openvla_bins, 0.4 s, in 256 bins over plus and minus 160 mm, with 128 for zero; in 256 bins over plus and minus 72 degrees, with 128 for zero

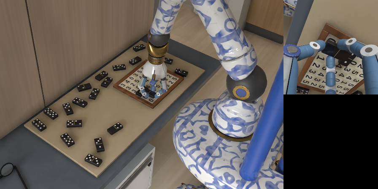R 41 -7 1395, -7 77 64, -80 -43 43, 26, tips 0 -19 146, 19 11 146, -19 11 146. Base. Camera 995, 5 -73 -68

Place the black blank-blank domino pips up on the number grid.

128 131 131 130 129 127 21 128 128 128 128 128 128 128 128 128 128 128 128
